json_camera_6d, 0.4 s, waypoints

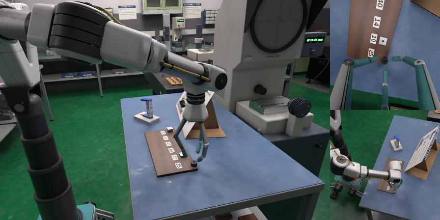R 105 160 766, 3 92 38, 100 -1 -6, 44, tips 0 -28 200, 24 14 199, -25 14 199. Base. Camera 498, -3 -92 -38
{"arm": {"position": [0.105, 0.160, 0.766], "rotation": [0.054, -0.385, 0.921, 0.998, -0.006, -0.061], "gripper": 0.044, "thumb": [0.000, -0.028, 0.200], "index": [0.024, 0.014, 0.199], "middle": [-0.025, 0.014, 0.199]}, "base": [0.000, 0.000, 0.000]}

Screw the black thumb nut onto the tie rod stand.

{"arm": {"position": [0.107, 0.188, 0.775], "rotation": [0.096, -0.378, 0.921, 0.995, 0.009, -0.100], "gripper": 0.044, "thumb": [0.000, -0.028, 0.200], "index": [0.024, 0.014, 0.199], "middle": [-0.024, 0.014, 0.199]}, "base": [0.000, 0.000, 0.000]}
